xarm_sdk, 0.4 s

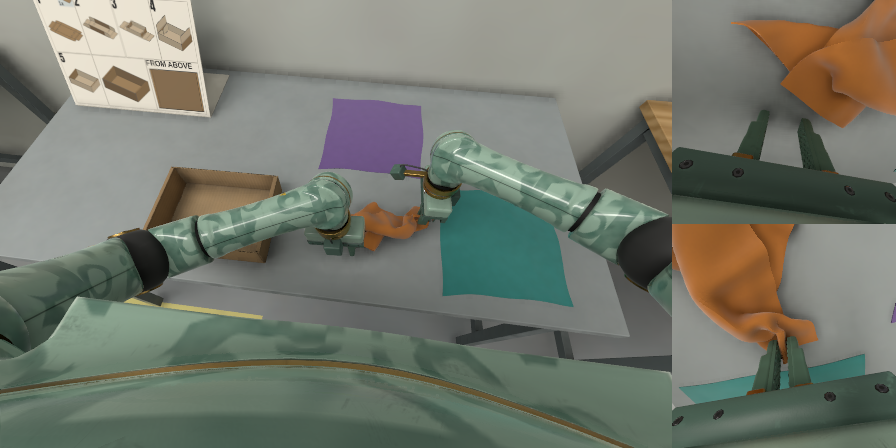R 458 -156 805, -2 -1 -100, 100 1 -2, 10. L 356 24 797, 1 -14 -99, 0 -99 14, 36. Base. Head 7 63. Camera 114 8 1400, 45 5 -89, 12 -99 0
right.set_servo_cartesian([458.0, -156.1, 804.6, -179.0, 0.5, 90.6])
right.set_gripper_position(78)
left.set_servo_cartesian([356.4, 23.8, 796.6, 171.8, -0.5, -0.2])
left.set_gripper_position(277)
base.move(0.0, 0.0, 0.0)
head.move(6.9, 63.0)

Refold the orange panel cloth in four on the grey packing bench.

right.set_servo_cartesian([458.0, -156.1, 804.8, -179.0, 0.5, 90.6])
right.set_gripper_position(40)
left.set_servo_cartesian([365.1, 20.8, 818.9, 175.7, -1.3, -10.7])
left.set_gripper_position(323)
base.move(0.0, -0.2, 0.0)
